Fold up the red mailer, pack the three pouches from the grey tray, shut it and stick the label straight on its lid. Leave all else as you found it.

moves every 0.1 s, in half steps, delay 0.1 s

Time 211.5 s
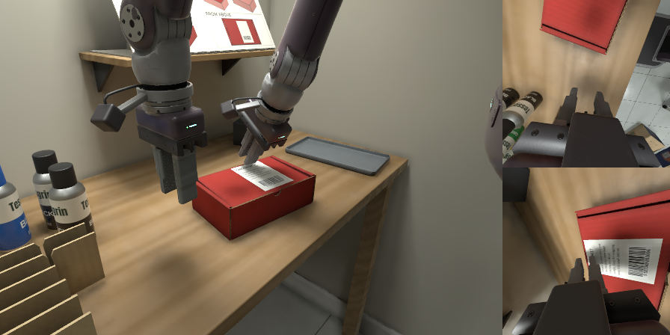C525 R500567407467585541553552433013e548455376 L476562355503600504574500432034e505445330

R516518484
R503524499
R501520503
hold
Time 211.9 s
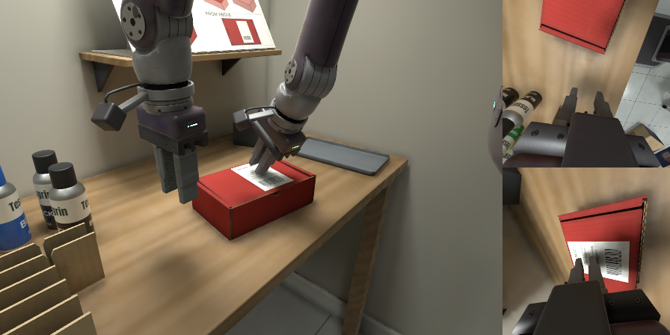C525 R505570402468585541553552433013e548456373 L476562355503600504574500432034e505445330

R504504499
R504488499
R508472494
R525472470
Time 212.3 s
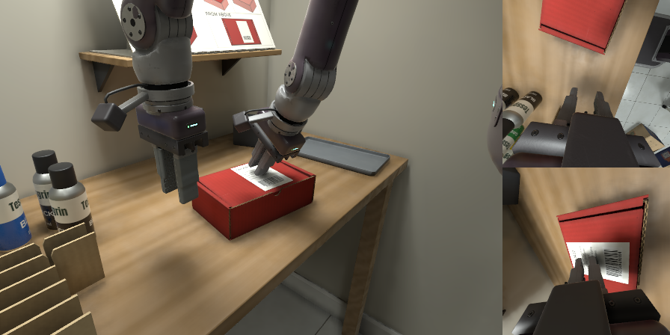C525 R505570402467585541553552433013e548456373 L476562355503600503574500432034e505445330

R542490449
R534508461
R515520486
R503524499
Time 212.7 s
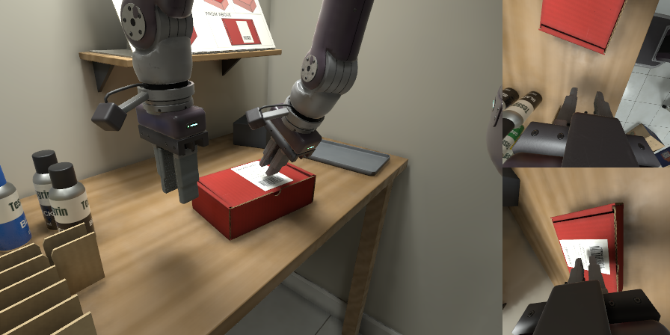C525 R510567394467585541553553433013e550452368 L476562355503600504574500432034e505445330

R502520501
hold
R502502501
R502484501500500500500
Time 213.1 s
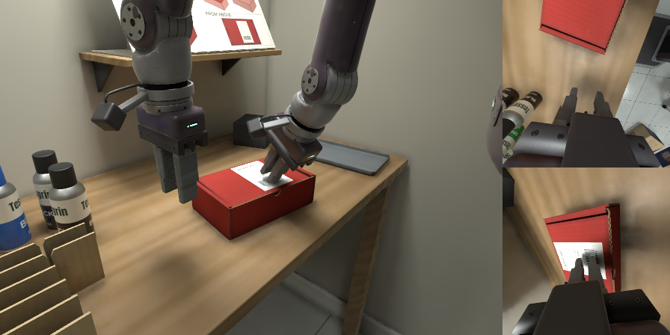C525 R511571394467585541553553433013e549455368 L476562355503600503574500432034e505445330

R506462502500500500506
R525448508
R549448516500500500515
R568444523
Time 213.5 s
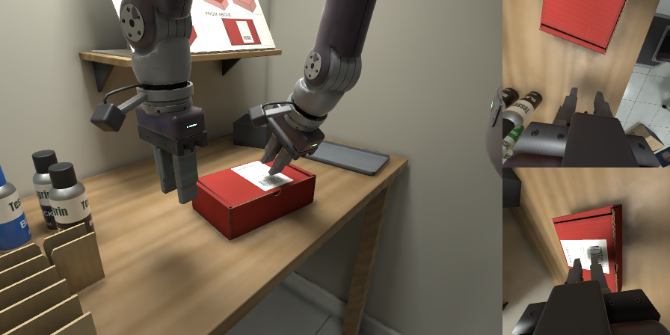C525 R512564395467585541553552433019e552449368 L476562355503600503574500432034e505445330

R576442525500500500508e541438522 Le500502500
R568448523
R557456519
R544468514
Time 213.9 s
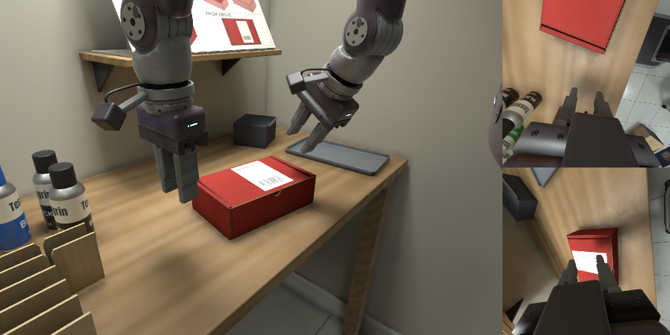C525 R528552400467585541553553433038e563434373 L476562355503600503574500432034e505445330

R532476511
R519486506
hold
hold
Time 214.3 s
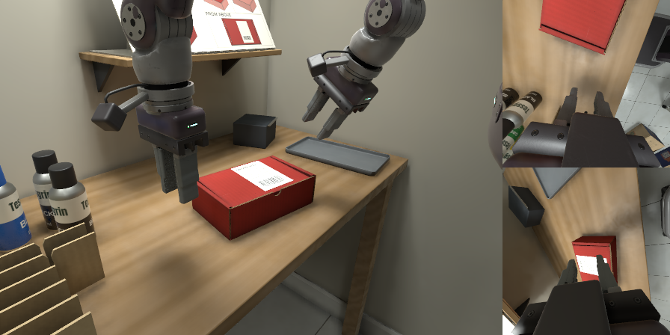C525 R533548402467585541553553433038e566431374 L476562355503600503574500432034e505445330

hold
hold
hold
hold
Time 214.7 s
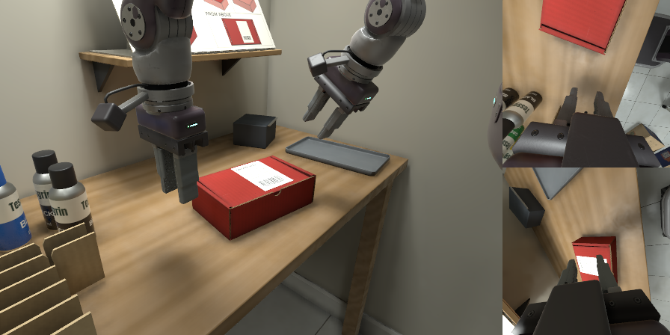C525 R533548402467585541553552433038e566431374 L476562355503600503574500432034e505445330

hold
hold
hold
hold
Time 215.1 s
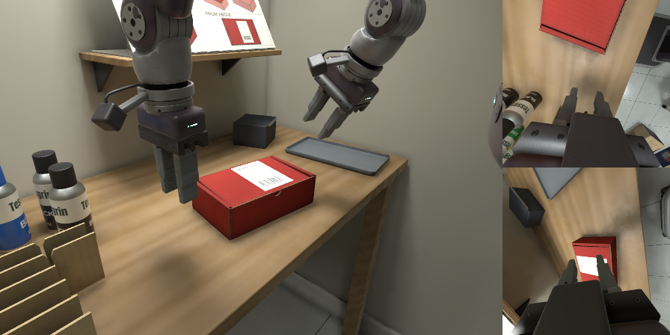C525 R533548402467585541553552433038e566431374 L476562355503600503574500432034e505445330

done
